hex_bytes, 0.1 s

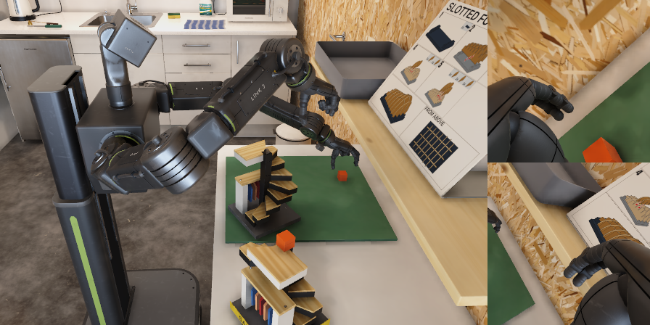R 177 381 822, 12 99 7, 87 -14 48, 60, tips 12 3 104, 19 76 105, 5 75 105, -8 33 55, -18 33 50. L 374 739 1179, 21 98 1, -98 21 -3, 69, tips 13 1 105, 20 -80 105, 5 -80 105, -8 -34 55, -18 -33 50. Base. Camera 1561, 1 53 85, 100 -1 0

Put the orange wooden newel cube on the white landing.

8008008008008008003FF8008008008008008008008008008008008008008008008018178767F97FE7F53DE8017E8801800819800800818800800800800800800800800800800
